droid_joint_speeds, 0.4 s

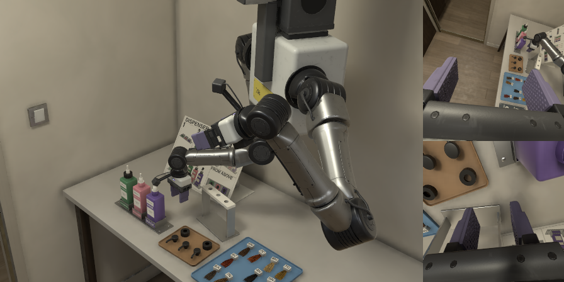R joints -9 -12 27 96 -6 -83 132, 291 -322 156, 0 0 -100, 33 -94 0, 46. L joints 21 58 23 125 -70 88 -14, 389 354 779, 43 -75 -51, -86 -51 3, 94. Torso joints 763. Base. Camera 743 1351 1313, -29 -84 -46, -95 32 1

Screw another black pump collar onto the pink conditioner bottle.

[-0.02, 0.09, -0.34, -0.66, -0.01, 0.60, 0.06, 0.51, 0.00, 0.00, 0.00, 0.00, 0.00, 0.00, 0.00, 0.00, 0.000, 0.000, 0.000, 0.000]
